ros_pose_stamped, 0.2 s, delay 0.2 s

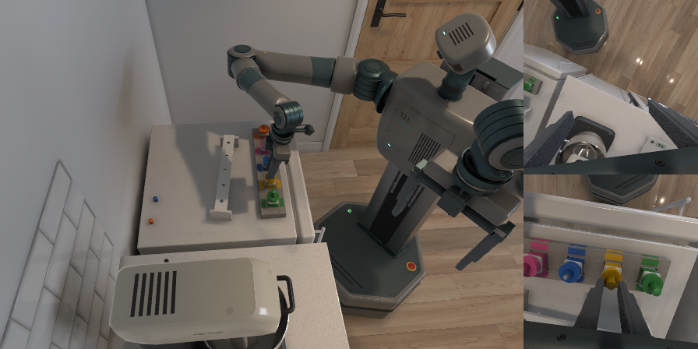R 455 -276 953, 12 -8 -99, 56 83 0, 24. L 538 234 1351, 0 0 -100, 0 100 0, 128. Base. Camera 993 278 1940, -41 -45 -79, -77 64 3
right_pose: {position: {x: 0.4550, y: -0.2763, z: 0.9530}, orientation: {x: 0.293, y: 0.953, z: -0.019, w: 0.070}}
right_gripper: {position: 0.0241}
left_pose: {position: {x: 0.5376, y: 0.2343, z: 1.3513}, orientation: {x: 0.000, y: -1.000, z: -0.001, w: 0.001}}
left_gripper: {position: 0.1280}
base: {forward: 0.0000, left: 0.0000, turn_left: 0.000}

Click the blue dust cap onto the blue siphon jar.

right_pose: {position: {x: 0.4909, y: -0.2979, z: 0.9814}, orientation: {x: 0.282, y: 0.957, z: -0.018, w: 0.070}}
left_pose: {position: {x: 0.5380, y: 0.2344, z: 1.3510}, orientation: {x: 0.000, y: -1.000, z: 0.000, w: 0.000}}
base: {forward: -0.0001, left: 0.0001, turn_left: 0.000}
